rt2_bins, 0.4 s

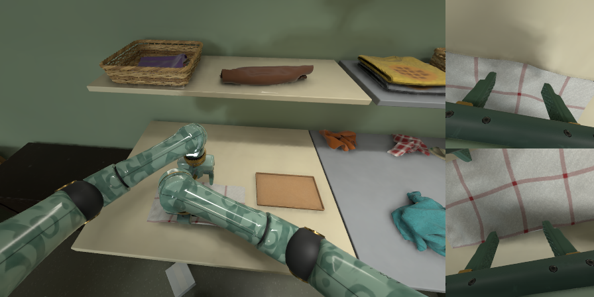R 358 124 871, 17 0 -99, 1 -100 0, 73. L 485 128 869, 0 -1 -100, 0 -100 1, 76. Base. Head 6 46. Camera 136 8 1406, 69 7 -72, 10 -99 0

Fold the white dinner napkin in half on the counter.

0 128 127 126 128 128 126 85 128 128 126 128 128 128 79 128 128 128 128 128
